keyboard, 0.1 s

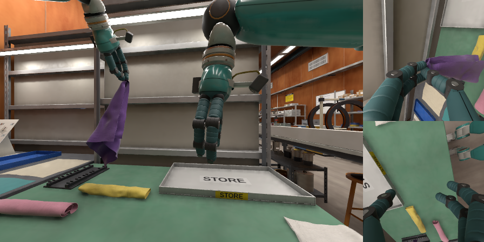R 57 48 254, -8 100 4, -41 1 -91, 84, tips 0 -61 146, 12 50 147, -12 30 147. L -217 -165 477, 10 71 70, 1 70 -71, 0, tips 0 3 145, 12 -3 148, -12 -1 146. Base. Head 7 0. Camera 252, 0 0 100, 100 0 0

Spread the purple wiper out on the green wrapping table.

-
